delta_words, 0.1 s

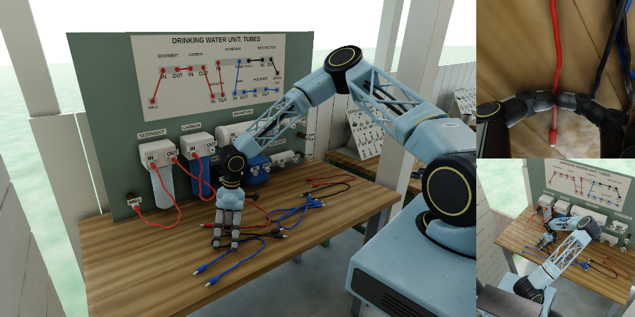R -51 632 824, -8 100 -1, -8 -2 -100, 0, tips 0 -13 158, 30 123 159, 0 8 160, -30 120 161. Base. Camera 636, -1 39 92, 100 3 0

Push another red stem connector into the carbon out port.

R down 3 away 1 tipaway 1 open 1t500516489i500488509m500474482r500492506 B500500500
